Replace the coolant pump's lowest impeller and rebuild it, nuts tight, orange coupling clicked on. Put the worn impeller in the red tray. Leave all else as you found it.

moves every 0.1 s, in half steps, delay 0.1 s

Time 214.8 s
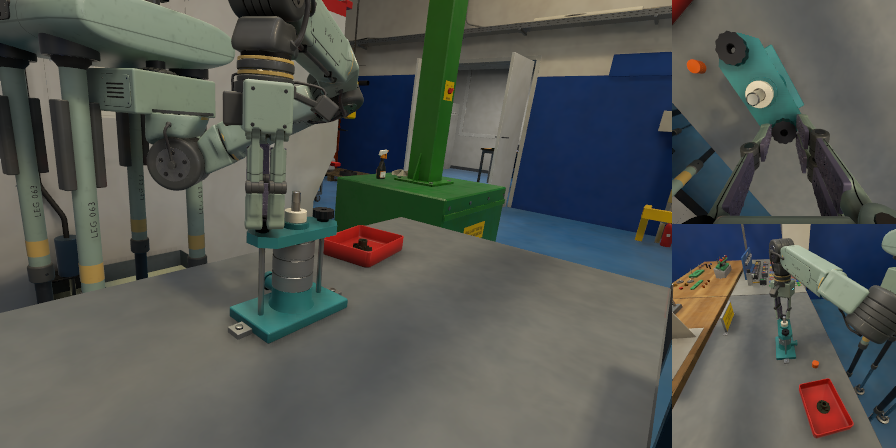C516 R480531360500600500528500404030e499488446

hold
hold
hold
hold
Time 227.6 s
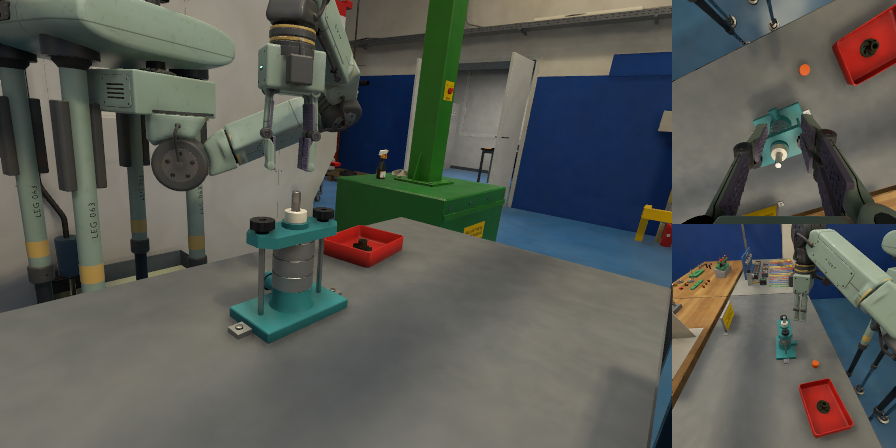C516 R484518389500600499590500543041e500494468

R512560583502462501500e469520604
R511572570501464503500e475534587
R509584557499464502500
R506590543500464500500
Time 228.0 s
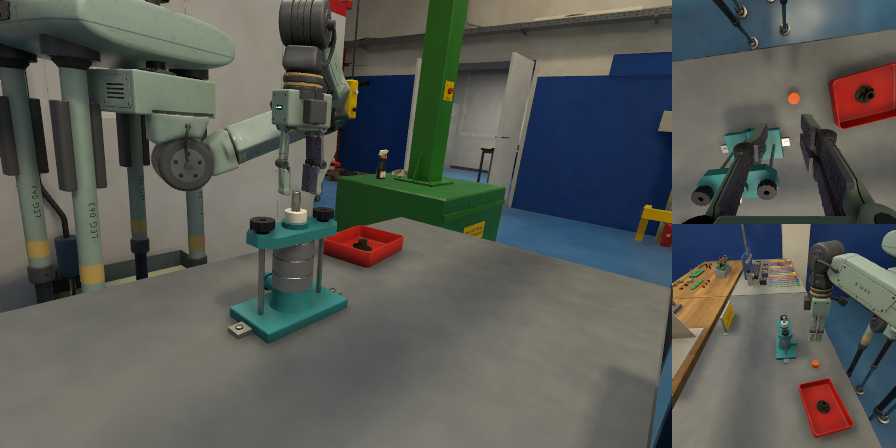C516 R487532406500600500575500566041e494497490

R503592527502466501500
R503588516502468501500
R501572509500474500500
R501546504500484500500
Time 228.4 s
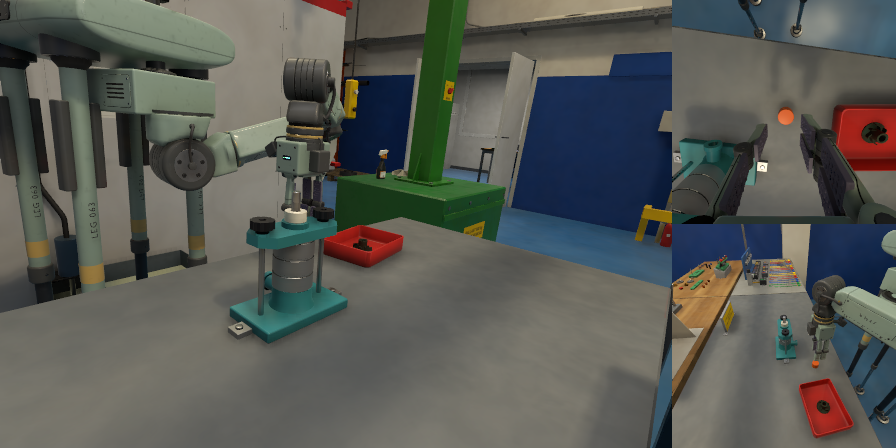C516 R488551412499600500557500582041e491506500

R499524502500492500500
R500510500
R500502500
hold
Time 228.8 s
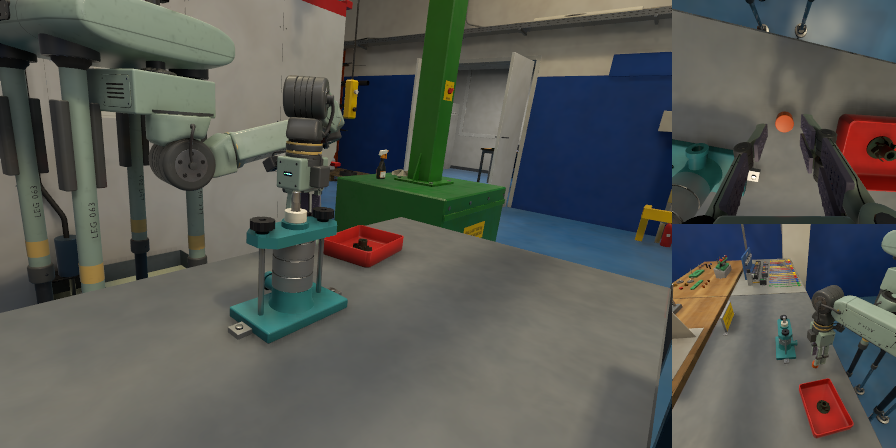C516 R488556412500600500552500585041e491508501

hold
R500510500
R500522500
R502536501
R502542501e501512504
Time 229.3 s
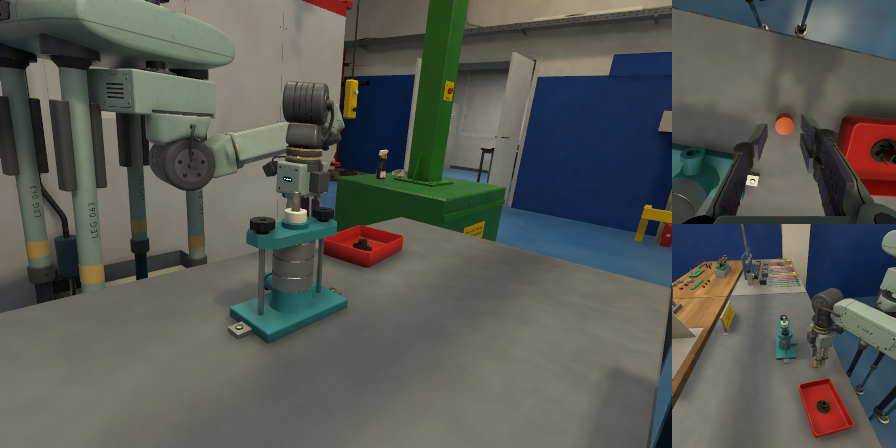C516 R488560412500600500552500585041e491510502

R499536502
R500524500
R500512500
R500504500
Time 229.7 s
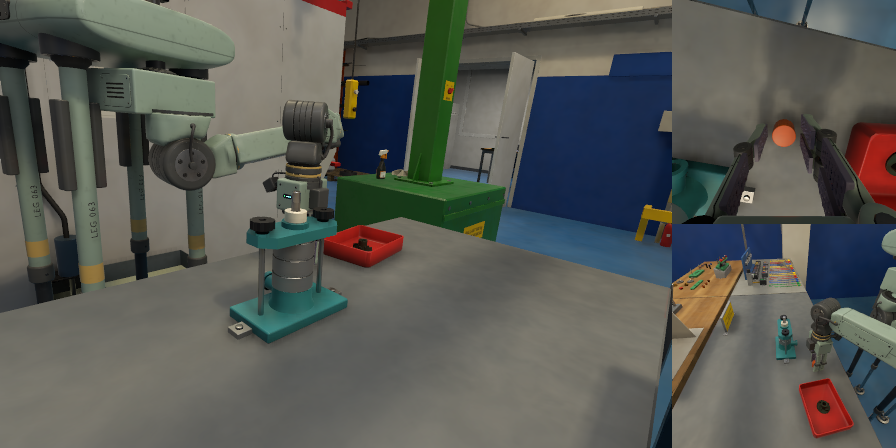C516 R488566412500600500552500585042e491512502

hold
R500500500500498500460
R500500500500498500460
R500500500500500500460
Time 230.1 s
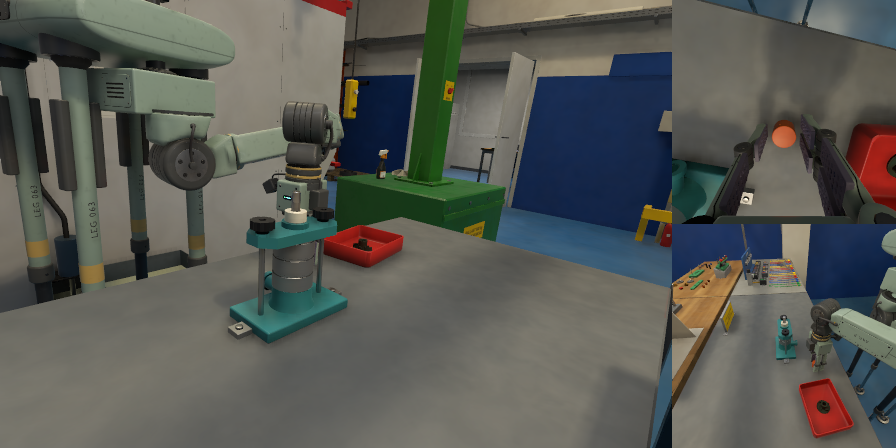C516 R488566412500600500552500586039e491512502

hold
hold
hold
hold
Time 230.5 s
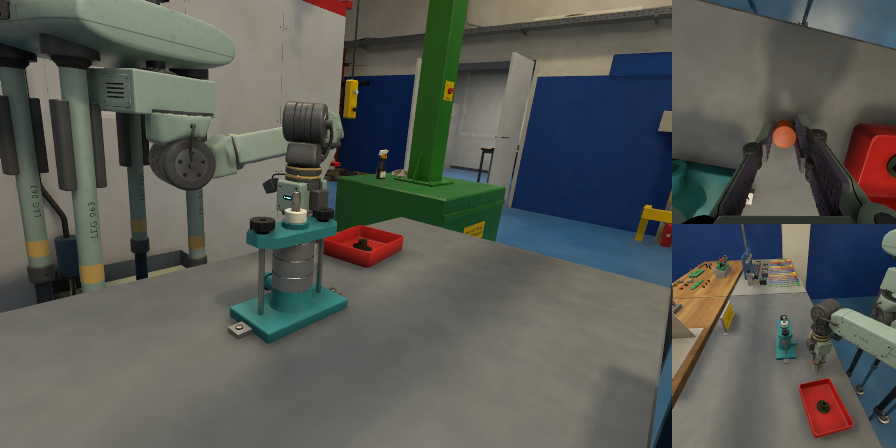C516 R488566412500600500552500585026e491512502

hold
hold
hold
hold
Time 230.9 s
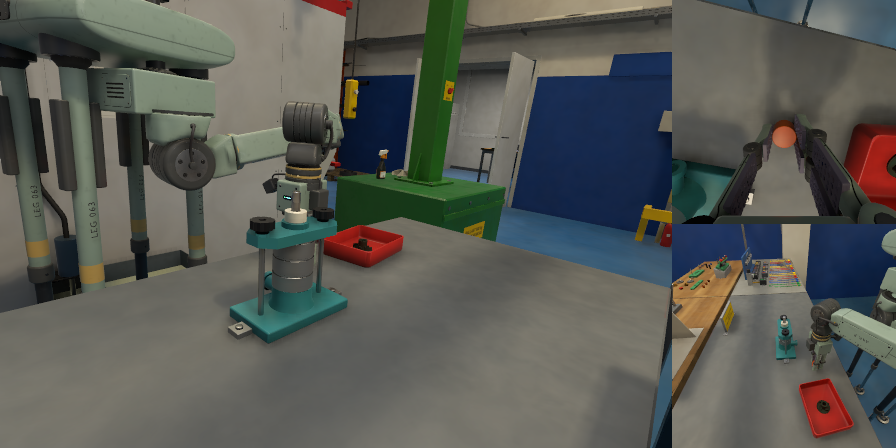C516 R488566412500600500552500585026e491512502

hold
R500486500
R500470500500496500500
R499444497500482500500
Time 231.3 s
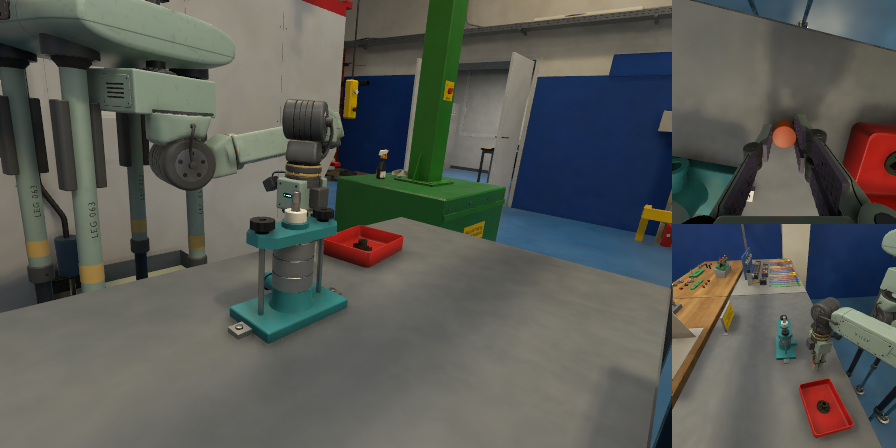C516 R488563412500600500551500586026e491511502

R499424496500470500500
R501412492500464500500
R500410487500462500500
R501410479500460500500
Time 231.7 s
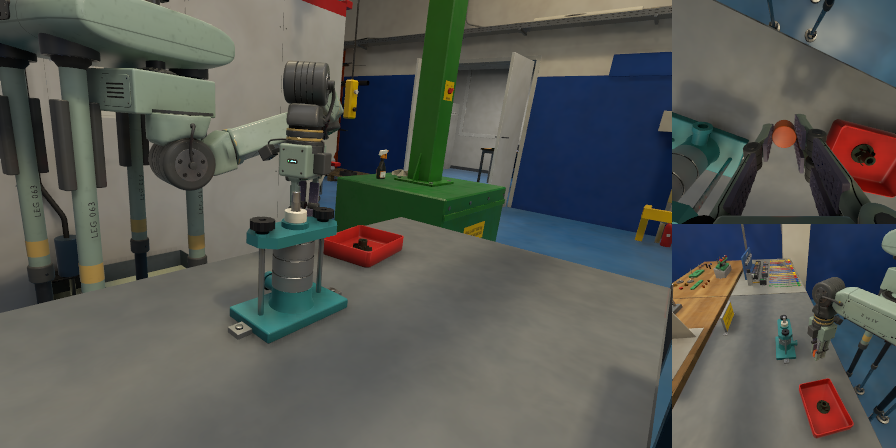C516 R488548411500600500532500595026e489502501

R501410473500460500500e484428469
R502416465500462500500e497444456
R501422456500462500500e511462447
R502430443500460500500e523472432
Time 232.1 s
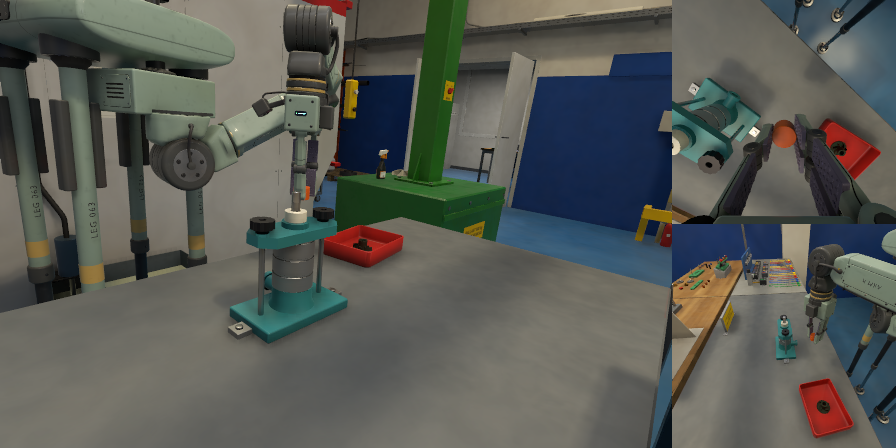C516 R488529405500600500503500600026e487489494

R503440433500460500500e524476422
R505450423500460500500e530486413
R505462417500460500500e530494407
R503476416500462500500e525494409
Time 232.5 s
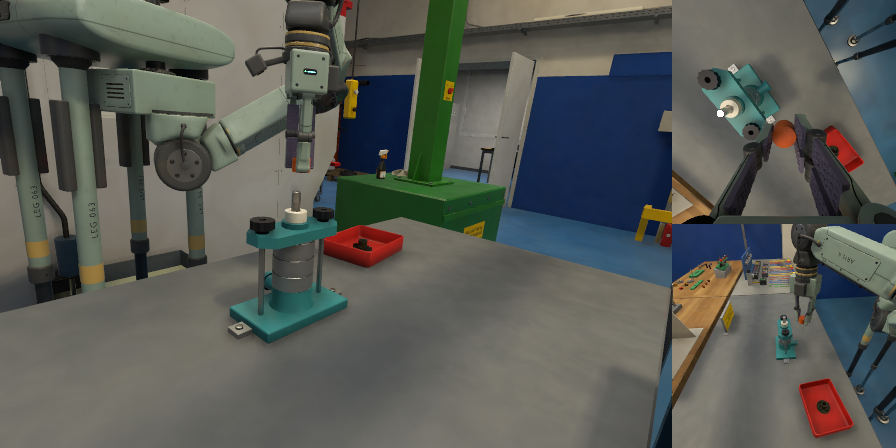C516 R489516388500600500471499596026e493484473

R503486416498464499500e512486415
R503496429499470497500e509496433
R503504444499476497500e514510445
R502514465498482499500e512514466
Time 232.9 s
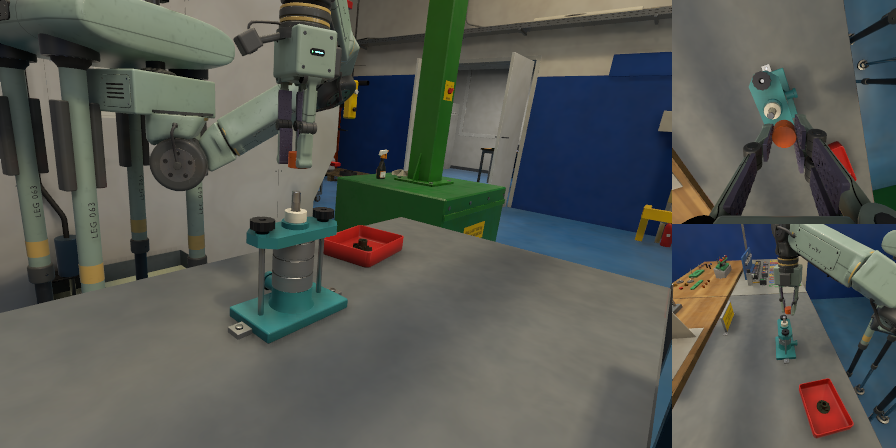C516 R489514374500600501451499587026e495482460

R501518479498486499500
R501512492
hold
R500502500
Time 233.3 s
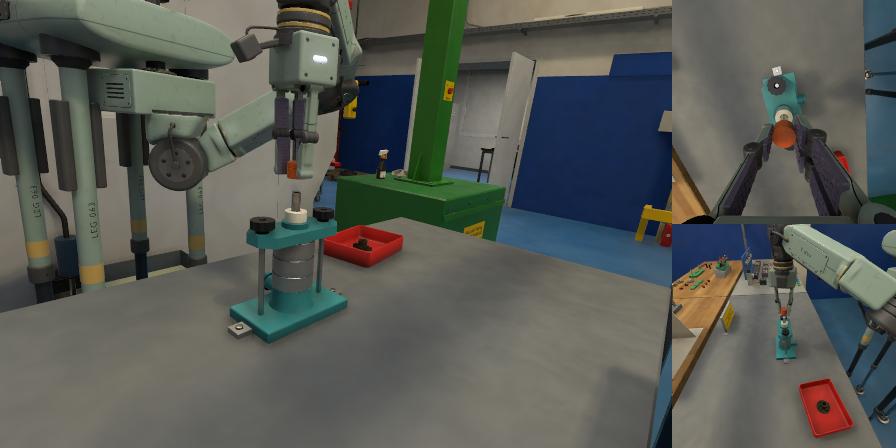C516 R489517370500600500444500583026e497484455

hold
R500502500
R500508500
R500516500
R500520500
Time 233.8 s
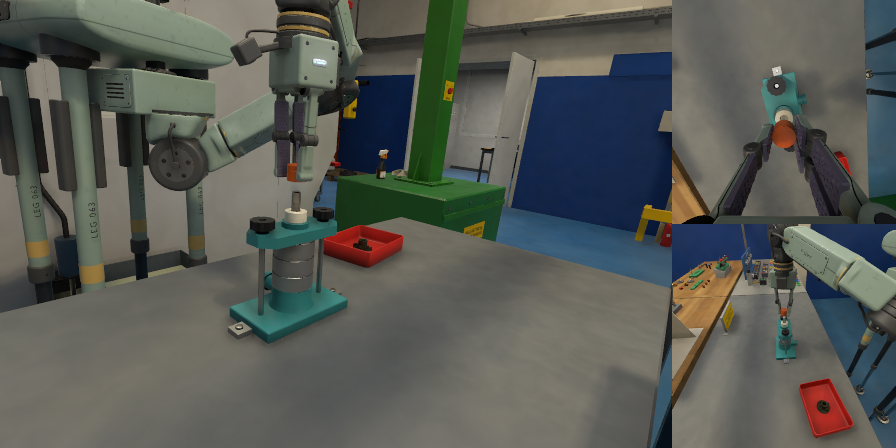C516 R489518370500600500444500583026e497484455

R500520500
R500518500
R500518500
R500518500
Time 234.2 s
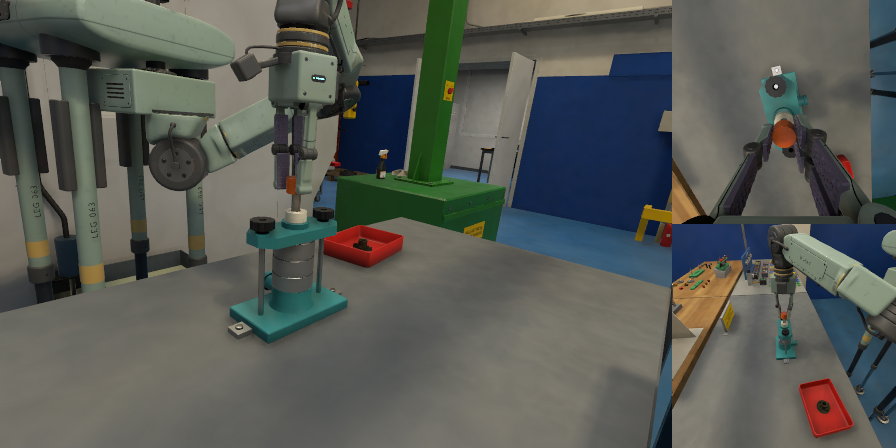C516 R489522370500600500445500583026e498486456

R500522500
R500524500
R500526500
R500532500
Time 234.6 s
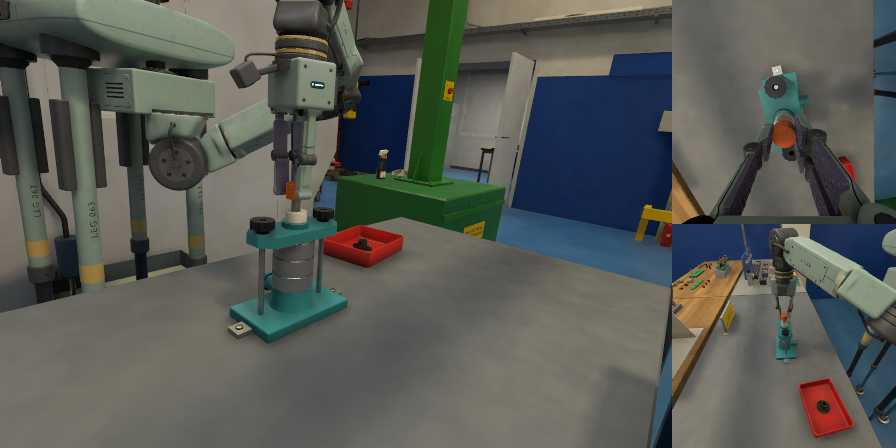C516 R489524369501600499444501583026e499487456

R500536500
hold
R500530500
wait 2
R500522500
R500514500
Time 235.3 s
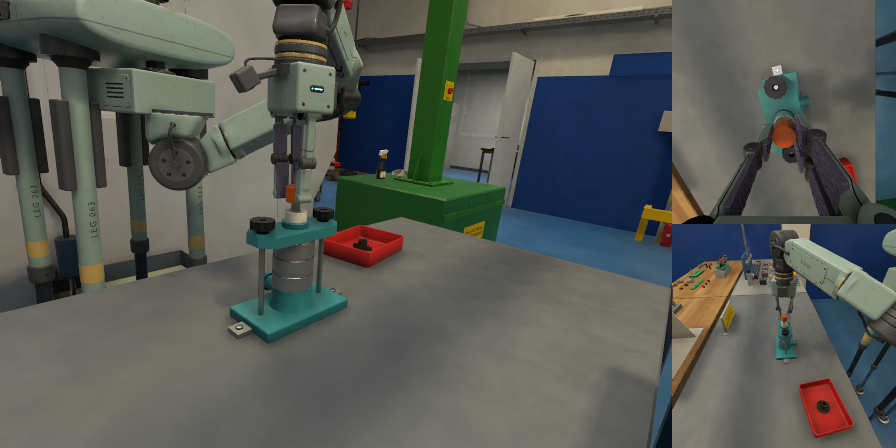C516 R489525369501600499444501583026e499488456

R500506500
R500498500
hold
hold
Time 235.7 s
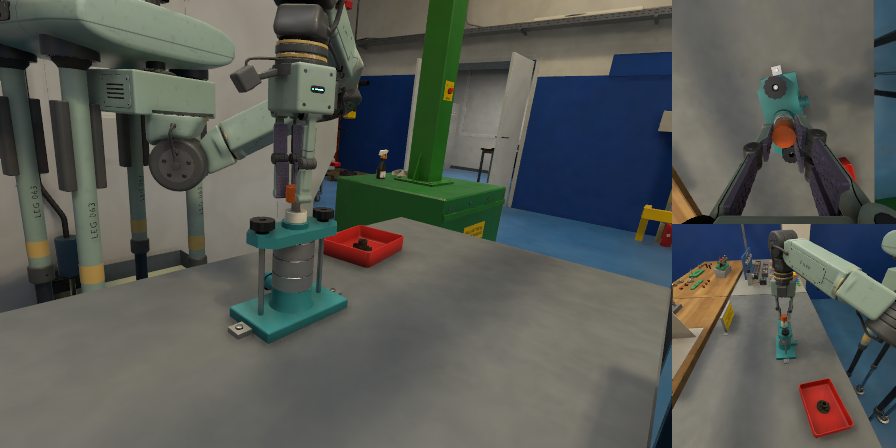C516 R489525369500600500444501583026e499488456

R500496500502500501524
hold
R500498500500500500500
hold
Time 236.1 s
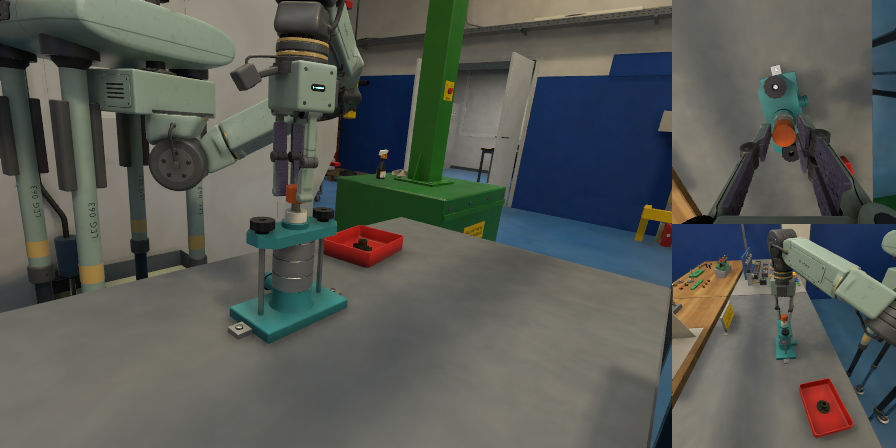C516 R489524369500600500444500583039e499487456

hold
hold
R500498500
R500488500
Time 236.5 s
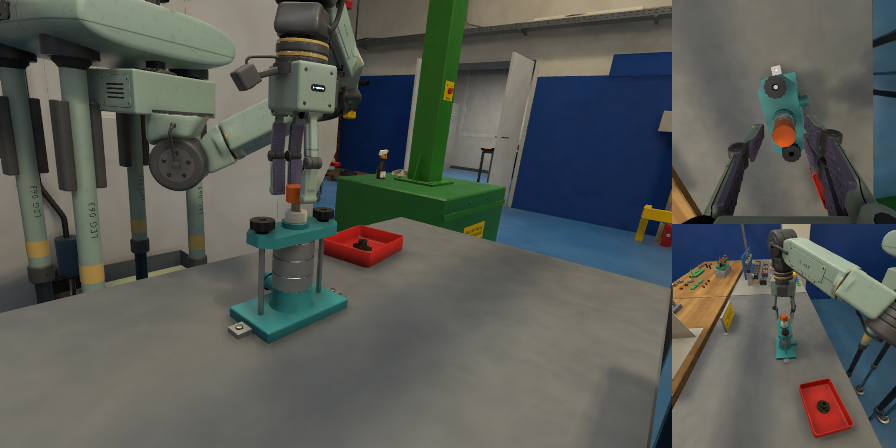C516 R489524369500600500444500583050e499487456

R498474499
R496458501
R489448500
R475458497
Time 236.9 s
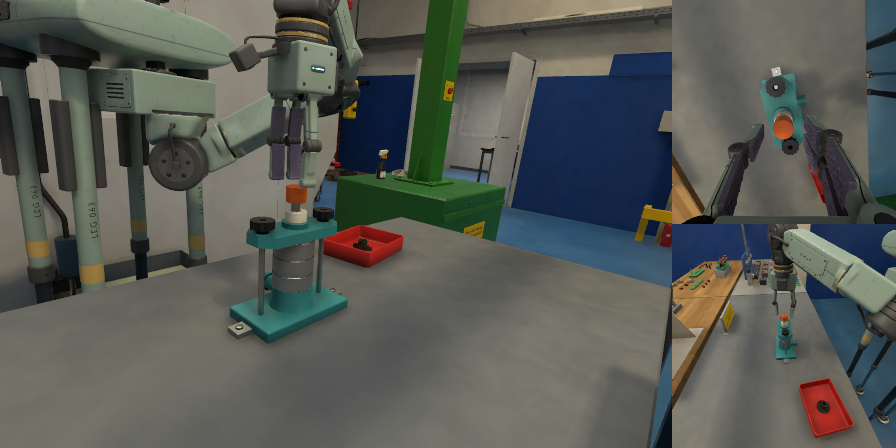C516 R489517370500600500444500583050e498485455

R455476496e498496482
R428490493e505506474
R410498491
R405502491
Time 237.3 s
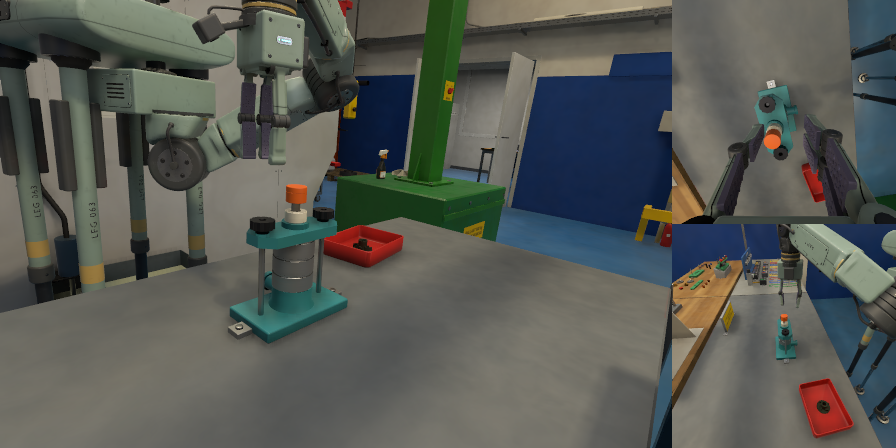C516 R474513368501600500444500583050e496483450

R414500492e501504462
R434500493e505514462
R462502495
R482500498
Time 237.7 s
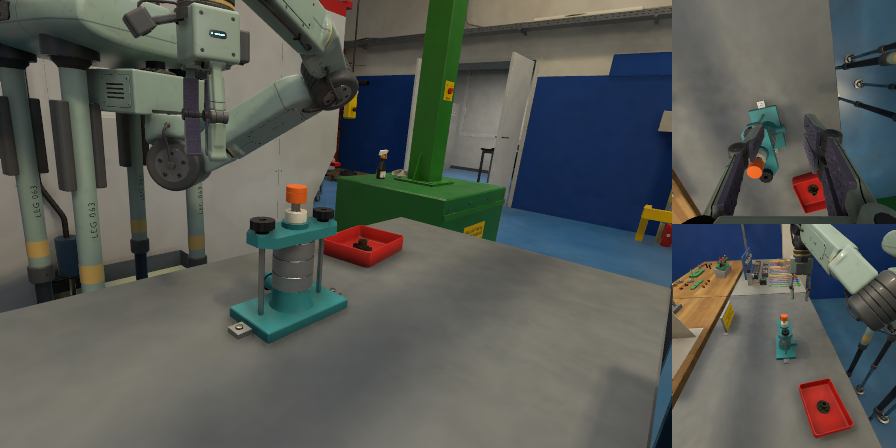C516 R461513367501600500444500583050e496483444

hold
hold
hold
hold
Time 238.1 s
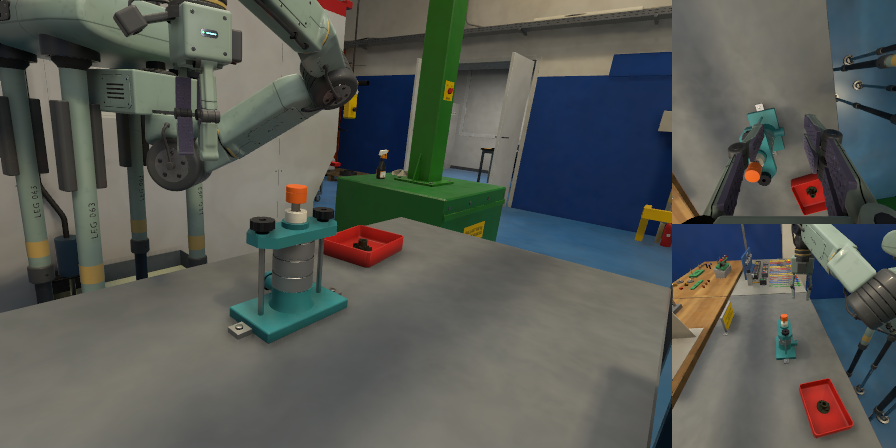C516 R459513367500600500444500583050e496482443

hold
hold
hold
hold
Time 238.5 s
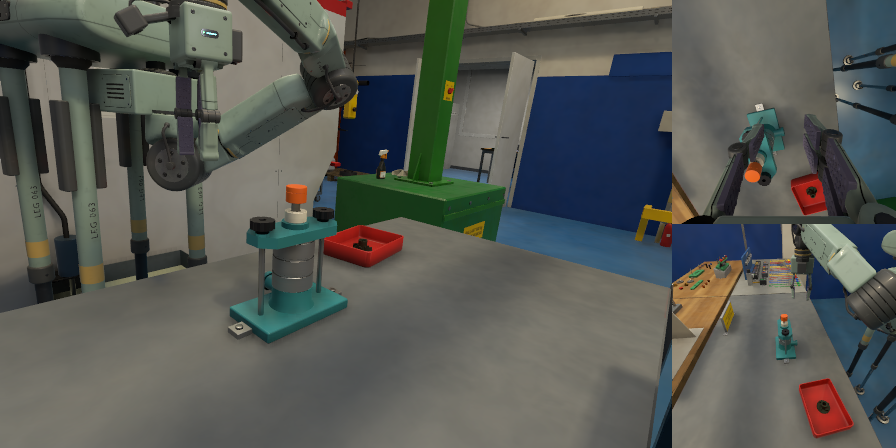C516 R459513367500600500444500583050e496483443

hold
hold
hold
hold
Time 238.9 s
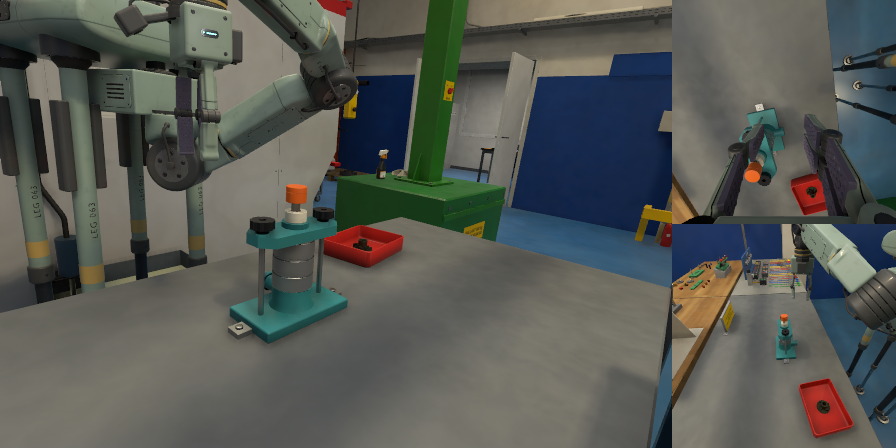C516 R459513367500600500444500583050e496483443

done
